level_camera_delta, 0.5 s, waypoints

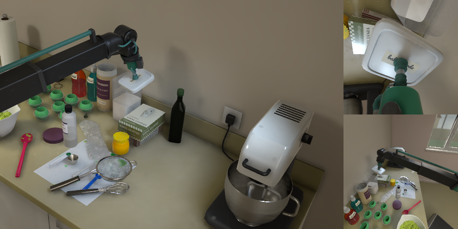R -76 698 1341, 21 95 21, 1 -22 98, 0. Camera 948, 5 54 84, 100 -9 0

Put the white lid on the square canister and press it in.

R469515579476479520500
